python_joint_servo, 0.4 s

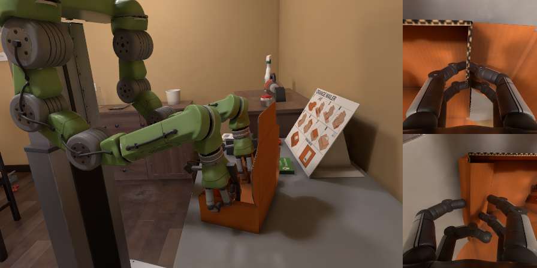R joints -6 -15 56 69 150 122 62, 510 -98 867, 16 23 -96, 5 97 24, 37, tips 18 -13 131, 18 40 148, -18 24 145, -18 22 97. L joints -7 -10 43 74 38 -116 -50, 531 143 835, 22 -2 -98, 10 100 1, 0, tips 19 2 143, 18 -12 148, -18 -5 138, -18 8 139. Torso joints 723. Base. Camera 685 -691 1255, -36 89 -29, 93 35 -7
right.servo_j([-0.111, -0.269, 0.975, 1.200, 2.623, 2.123, 1.075])
right.gripper.move(0.037)
right.move_thumb(0.018, -0.013, 0.131)
right.move_index(0.018, 0.040, 0.148)
right.move_middle(-0.018, 0.024, 0.145)
right.move_ring(-0.018, 0.022, 0.097)
left.servo_j([-0.125, -0.168, 0.758, 1.283, 0.664, -2.025, -0.869])
left.gripper.move(0.000)
left.move_thumb(0.019, 0.002, 0.143)
left.move_index(0.018, -0.012, 0.148)
left.move_middle(-0.018, -0.005, 0.138)
left.move_ring(-0.018, 0.008, 0.139)
torso.move(0.723)
base.move(0.000, 0.000, 0.000)

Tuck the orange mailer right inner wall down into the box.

right.servo_j([-0.380, -0.343, 0.918, 1.295, 2.265, 1.912, 1.397])
right.gripper.move(0.041)
right.move_thumb(0.018, -0.018, 0.144)
right.move_middle(-0.018, 0.045, 0.147)
left.servo_j([-0.126, -0.160, 0.746, 1.270, 0.659, -2.017, -0.873])
left.move_thumb(0.019, -0.004, 0.139)
left.move_index(0.018, 0.002, 0.142)
left.move_middle(-0.018, 0.008, 0.132)
left.move_ring(-0.018, -0.006, 0.133)
